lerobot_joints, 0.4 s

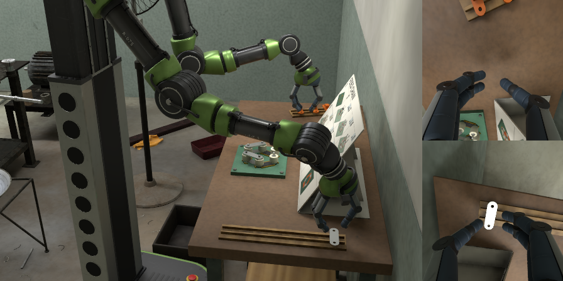R joints 7 34 51 26 -53 138, 721 -260 66, 0 0 -100, -90 -43 0, 33, tips 0 -25 145, 12 24 147, -12 24 147. L joints 23 3 101 16 -67 155, 521 380 96, 0 0 -100, 100 0 0, 25, tips 0 22 145, 12 -20 146, -12 -21 147. Torso joints 756. Base. Camera 825 -1350 820, -32 84 -44, 94 35 -3
{"right_j1.pos": 6.9, "right_j2.pos": 33.9, "right_j3.pos": 51.3, "right_j4.pos": 25.6, "right_j5.pos": -52.8, "right_j6.pos": 138.0, "right_grip.pos": 26, "right_thumb_x.pos": 0.0, "right_thumb_y.pos": -25.5, "right_thumb_z.pos": 145.3, "right_index_x.pos": 11.5, "right_index_y.pos": 24.2, "right_index_z.pos": 146.5, "right_middle_x.pos": -11.5, "right_middle_y.pos": 24.1, "right_middle_z.pos": 146.9, "left_j1.pos": 23.4, "left_j2.pos": 3.2, "left_j3.pos": 100.6, "left_j4.pos": 16.1, "left_j5.pos": -67.2, "left_j6.pos": 155.2, "left_grip.pos": 20, "left_thumb_x.pos": 0.0, "left_thumb_y.pos": 21.6, "left_thumb_z.pos": 145.5, "left_index_x.pos": 11.5, "left_index_y.pos": -20.3, "left_index_z.pos": 146.4, "left_middle_x.pos": -11.5, "left_middle_y.pos": -20.8, "left_middle_z.pos": 147.0, "t1.pos": 755.6, "forward.pos": 0.0, "left.pos": 0.0, "turn_left.pos": 0.0}

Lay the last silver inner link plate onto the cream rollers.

{"right_j1.pos": 6.8, "right_j2.pos": 34.4, "right_j3.pos": 48.8, "right_j4.pos": 26.3, "right_j5.pos": -50.8, "right_j6.pos": 136.8, "right_grip.pos": 26, "right_thumb_x.pos": 0.0, "right_thumb_y.pos": -24.7, "right_thumb_z.pos": 145.3, "right_index_x.pos": 11.5, "right_index_y.pos": 24.8, "right_index_z.pos": 146.4, "right_middle_x.pos": -11.5, "right_middle_y.pos": 24.2, "right_middle_z.pos": 146.8, "left_j1.pos": 23.4, "left_j2.pos": 3.3, "left_j3.pos": 100.6, "left_j4.pos": 16.0, "left_j5.pos": -67.2, "left_j6.pos": 155.2, "left_grip.pos": 20, "left_thumb_x.pos": 0.0, "left_thumb_y.pos": 21.7, "left_thumb_z.pos": 145.6, "left_index_x.pos": 11.5, "left_index_y.pos": -20.0, "left_index_z.pos": 146.5, "left_middle_x.pos": -11.5, "left_middle_y.pos": -20.7, "left_middle_z.pos": 147.1, "t1.pos": 755.6, "forward.pos": 0.0, "left.pos": 0.0, "turn_left.pos": 0.0}
